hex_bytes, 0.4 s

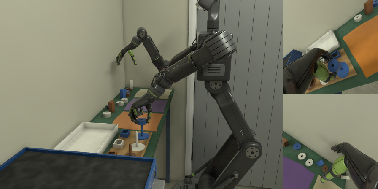R -106 275 1699, 0 100 0, -98 0 18, 96, tips 15 -12 123, 21 106 124, 4 106 125, -13 107 122, -28 104 102. L -13 443 1105, -1 100 0, 99 1 -11, 39, tips 15 -18 124, 24 -74 125, 6 -70 125, -10 -43 56, -22 -42 51. Base. Camera 532, -1 28 96, 100 2 0

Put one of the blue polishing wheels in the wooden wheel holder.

8008008008008008000008008008008008008008008008008008008008008008007FB7FD880800800800C168008008008008008007FE7F680C800800800800800800800800800
